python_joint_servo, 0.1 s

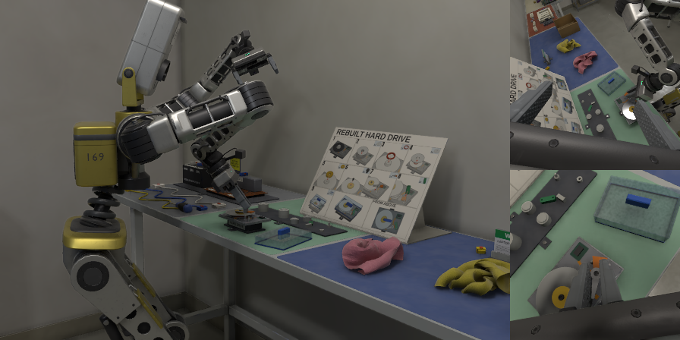R joints 111 5 -116 127 -111 87 144, 356 -39 882, 56 -19 -80, -33 -94 -1, 14. L joints 103 47 -52 77 -50 92 -60, 450 171 1259, 9 -84 -53, -91 15 -39, 110. Torso joints 345. Base. Camera -43 -1687 1259, 25 96 -16, 97 -25 0
right.servo_j([1.939, 0.082, -2.021, 2.217, -1.935, 1.516, 2.507])
right.gripper.move(0.014)
left.servo_j([1.790, 0.829, -0.912, 1.341, -0.864, 1.612, -1.046])
left.gripper.move(0.110)
torso.move(0.345)
base.move(0.000, 0.000, 0.000)

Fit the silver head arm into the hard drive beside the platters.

right.servo_j([1.932, 0.078, -2.028, 2.215, -1.943, 1.514, 2.512])
right.gripper.move(0.011)
